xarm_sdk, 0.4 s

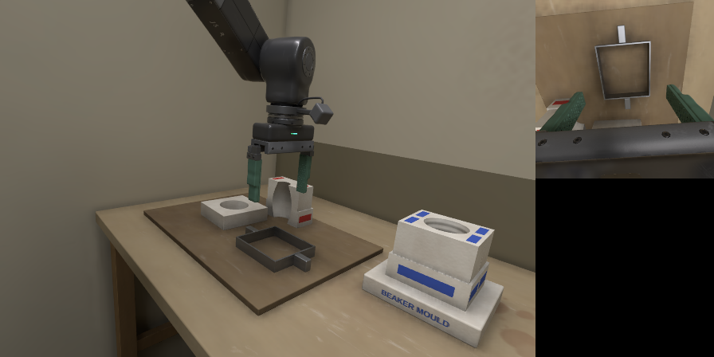R 597 53 137, -1 0 -100, -100 9 0, 110. Base. Camera 189 -298 289, 71 66 -24, 69 -72 7
arm.set_servo_cartesian([597.3, 52.9, 136.8, 179.7, -0.1, -95.1])
arm.set_gripper_position(848)
base.move(0.0, 0.0, 0.0)

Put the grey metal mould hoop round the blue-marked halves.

arm.set_servo_cartesian([596.7, 52.6, 75.9, 179.8, 0.1, -95.0])
arm.set_gripper_position(850)
